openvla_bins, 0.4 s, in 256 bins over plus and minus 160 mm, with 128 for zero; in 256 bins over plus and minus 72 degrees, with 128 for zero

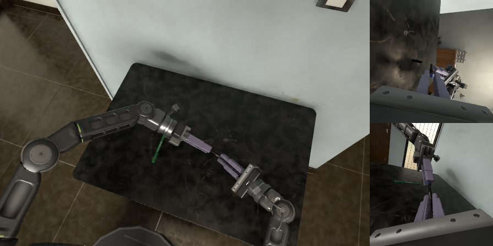R 140 132 930, -63 -54 56, 52 -83 -21, 9. L 79 94 931, 85 50 16, 27 -15 -95, 14. Camera 1010, -4 -44 -90

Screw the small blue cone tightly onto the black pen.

128 128 128 128 128 128 0 128 128 128 128 128 128 19
